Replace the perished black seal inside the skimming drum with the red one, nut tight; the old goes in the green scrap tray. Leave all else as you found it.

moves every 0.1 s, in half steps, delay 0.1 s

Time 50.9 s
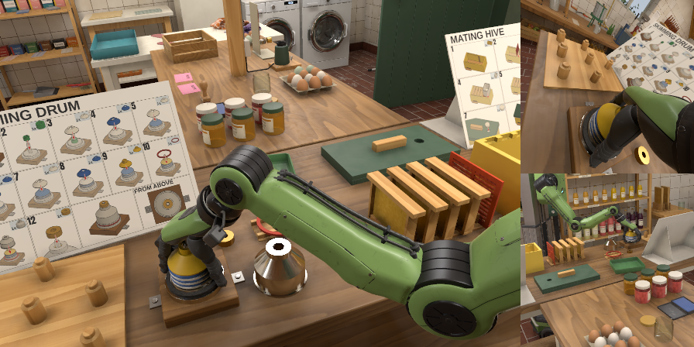C532 R461608363500600500408500539090t515496625i521600626m504602625r488597622e547586330

R500482500
R500478500
R500476500
R500476500
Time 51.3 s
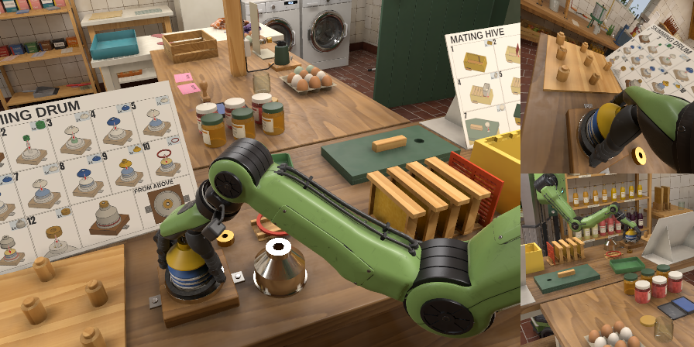C532 R461605363500600500408500539089t515496625i522600626m504601625r488597622e546585330

R500476500
R499474498
R499472498
R500470500
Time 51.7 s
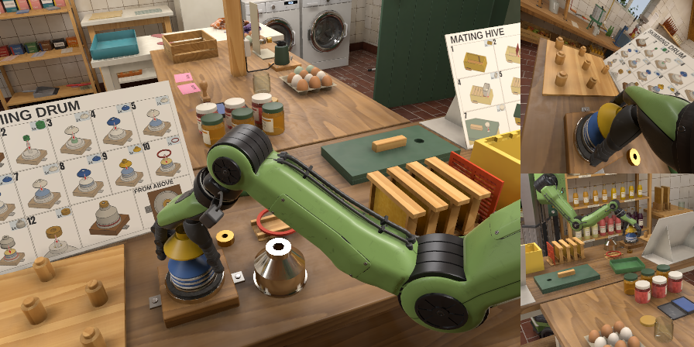C532 R461599363500600500408500539089t515497626i521599626m504601625r488597622e544584331

R500466500
R500462500
R499460498
R499468498
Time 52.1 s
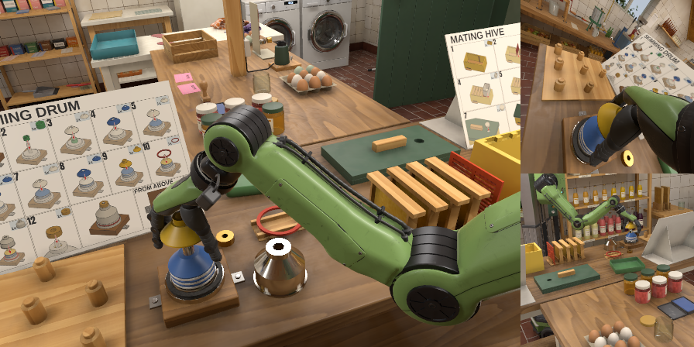C532 R461592363500600500408500539088t515497626i521599626m504601625r488597622e542581332

hold
R502496499
hold
R500500500
